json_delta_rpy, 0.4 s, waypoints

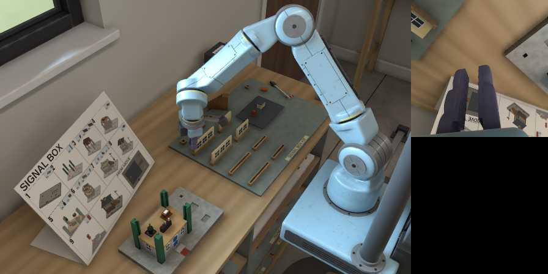R 518 182 140, 0 0 -100, -83 56 0, 13. Base. Camera -74 943 1062, 43 -60 -68, -82 -58 0

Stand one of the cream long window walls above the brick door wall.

{"arm": {"position": {"x": 32.0, "y": -109.4, "z": -19.6}, "rotation": {"roll": 0.0, "pitch": 0.0, "yaw": 25.0}}, "base": {"forward": 0.0, "left": 0.2, "turn_left": 0.0}}
